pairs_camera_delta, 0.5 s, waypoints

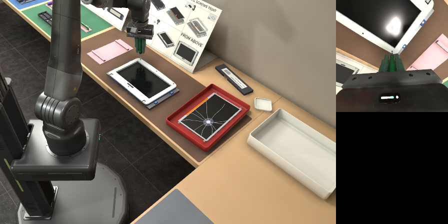R -124 -281 1394, -5 70 71, -99 -13 6, 17. Base. Camera 900, 5 -69 -72

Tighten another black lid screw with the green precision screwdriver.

position x=+1 y=-2 z=-1 rotation rx=+3.2 ry=-42.1 rz=-44.0 grip=-17 | base forward=+0 left=+0 turn_left=+0.0
